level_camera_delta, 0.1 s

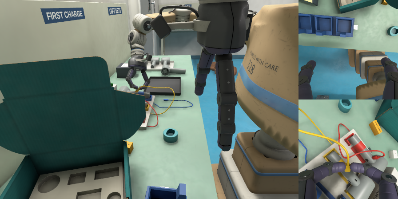R -63 313 684, 0 80 -60, -74 -40 -54, 6, tips 0 -12 129, 0 11 130. L 88 146 239, 0 100 0, 4 0 100, 126, tips 0 75 146, 0 -74 147. Base. Camera 419, -2 47 88, 100 5 0

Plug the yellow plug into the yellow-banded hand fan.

R476497503485517486494t500517488i500475480 L500500500 B500500500
